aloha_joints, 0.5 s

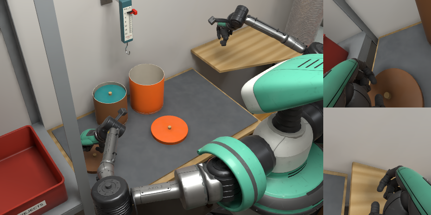R joints 90 56 -70 90 54 -86 57, 599 -345 263, 4 -3 -100, 88 -48 5, 11, tips 17 29 106, 18 66 108, 6 43 74, -10 40 66, -22 39 60. L joints 80 68 -90 104 42 -66 79, 543 353 66, 4 2 -100, -87 -49 -5, 11, tips 17 -29 106, 17 -66 108, 6 -43 74, -10 -40 66, -22 -39 60. Torso joints 313. Base. Camera -295 696 1111, 57 -46 -68, -61 -79 3
[1.392, 1.181, -1.570, 1.809, 0.740, -1.157, 1.374, 0.12, 0.017, -0.029, 0.106, 0.017, -0.066, 0.108, 0.006, -0.043, 0.074, -0.010, -0.040, 0.066, -0.022, -0.039, 0.060, 1.579, 0.985, -1.225, 1.568, 0.940, -1.506, 0.995, 0.12, 0.017, 0.029, 0.106, 0.018, 0.066, 0.108, 0.006, 0.043, 0.074, -0.010, 0.040, 0.066, -0.022, 0.039, 0.060, 0.313, 0.000, 0.000, 0.000]

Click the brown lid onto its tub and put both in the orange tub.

[1.351, 1.157, -1.579, 1.781, 0.697, -1.150, 1.436, 0.12, 0.018, -0.028, 0.106, 0.017, -0.066, 0.108, 0.006, -0.043, 0.074, -0.010, -0.041, 0.065, -0.021, -0.039, 0.059, 1.579, 0.985, -1.225, 1.567, 0.940, -1.506, 0.994, 0.11, 0.018, 0.029, 0.106, 0.018, 0.066, 0.108, 0.006, 0.044, 0.074, -0.010, 0.040, 0.066, -0.021, 0.039, 0.059, 0.313, 0.000, 0.000, 0.000]
